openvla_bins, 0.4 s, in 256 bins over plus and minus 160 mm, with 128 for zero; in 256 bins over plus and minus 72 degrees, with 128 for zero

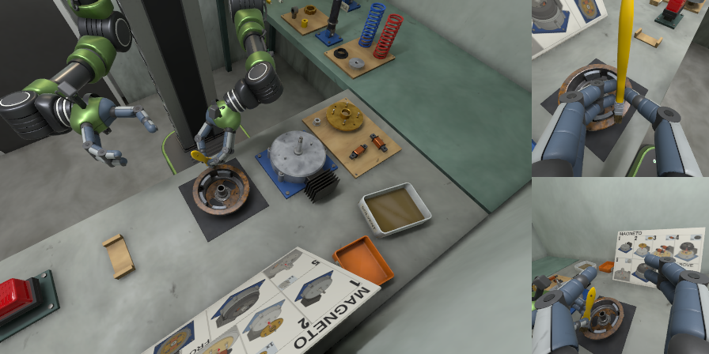R -251 -68 497, 84 48 -26, -55 73 -41, 65, tips 0 -42 145, 12 41 146, -12 41 146. L -147 -47 674, -36 93 12, -90 -38 20, 5, tips 0 11 145, 12 -11 146, -12 -12 146. Base. Camera 665, 1 -49 -87

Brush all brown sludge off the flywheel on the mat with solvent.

128 128 128 128 128 128 132 128 128 128 128 128 128 128 128 128 170 143 120 128 128 128 0 128 128 128 128 128 128 128 128 128 128 128 128
